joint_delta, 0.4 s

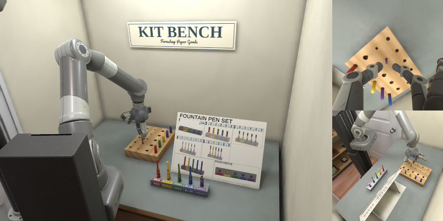R joints -20 41 -39 105 25 53 -83, 605 -87 114, 6 3 -100, 87 49 7, 24, tips 0 -25 175, 30 125 157, 0 23 178, -30 125 157. Torso joints 798. Base. Camera -603 -364 875, 89 10 -45, 8 -100 -6

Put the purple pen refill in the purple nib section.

R504501504502507492496498t500502500i500500500m500498500r500500500 B500500500
